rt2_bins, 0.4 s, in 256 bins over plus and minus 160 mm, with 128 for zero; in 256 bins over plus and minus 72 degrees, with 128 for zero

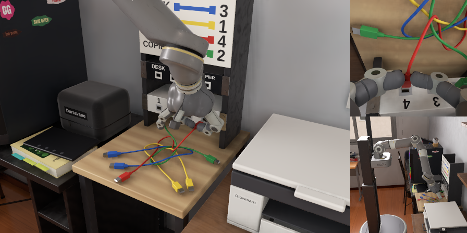R 637 -344 81, 48 14 -87, -8 99 12, 7, tips 0 -18 159, 30 95 176, 0 12 160, -30 95 176. Camera -58 -725 495, 76 49 -44, 54 -84 0

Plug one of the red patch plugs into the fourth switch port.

0 135 128 128 128 128 128 255 128 130 127 128 128 128 128 124 126 128 128 128
